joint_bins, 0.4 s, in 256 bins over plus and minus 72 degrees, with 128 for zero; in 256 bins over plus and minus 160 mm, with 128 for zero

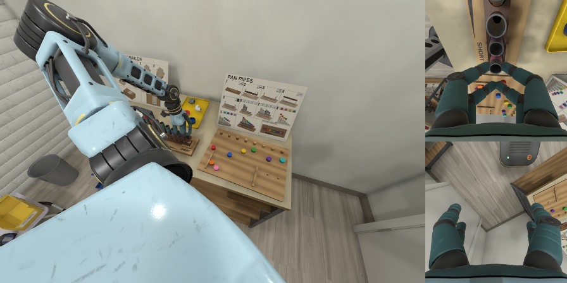R joints -12 123 35 120 128 -90 -46, 365 -262 406, 0 0 -100, 0 100 0, 112, tips 19 -66 131, 19 66 131, -19 66 131, -19 -66 131. L joints 13 118 -62 109 -52 38 9, 277 510 118, 9 -18 -98, 84 55 -2, 14, tips 19 15 130, 19 -16 131, -19 -5 128, -19 5 128. Torso joints 727. Base. Head 52 53. Camera 98 60 659, 37 48 -80, 79 -61 0

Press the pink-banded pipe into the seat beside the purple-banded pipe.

128 128 128 128 128 128 128 255 128 128 128 128 128 128 128 128 128 128 128 128 127 126 128 127 127 127 128 0 128 128 128 128 128 128 128 128 128 128 128 128 128 128 128 128 128 128
